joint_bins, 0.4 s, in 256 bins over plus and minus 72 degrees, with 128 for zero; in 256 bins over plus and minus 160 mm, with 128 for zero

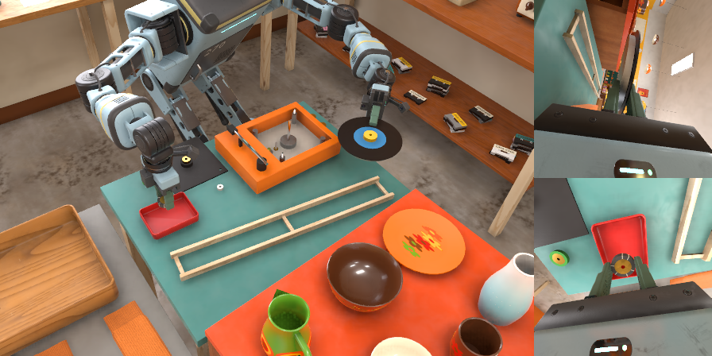R joints 133 73 -89 69 -91 100 -81, 505 -618 78, 0 0 -100, 97 -24 0, 39. L joints 118 9 -93 46 11 28 -14, 765 -73 132, 43 -90 -1, 1 0 100, 13. Torso joints 298. Camera 1231 -1097 1030, -44 54 -72, 75 66 3

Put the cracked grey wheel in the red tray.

125 129 121 130 131 118 130 0 128 128 128 128 128 128 128 0 128
